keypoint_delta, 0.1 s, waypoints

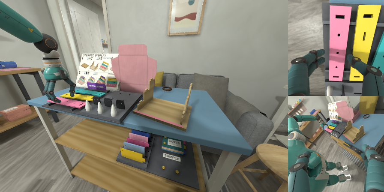R 262 -161 31, -64 55 54, 77 43 46, 126, tips 0 -75 146, 12 74 147, -12 74 147. L -397 195 439, 0 100 -1, 31 1 95, 55, tips 0 37 145, 12 -36 147, -12 -36 146. Base. Head 46 23. Camera 251, 0 40 92, 100 0 0

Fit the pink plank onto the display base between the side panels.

R499500500501501500501501500 L515505495502500504498500496t500499500i500500500m500500500 B499500500
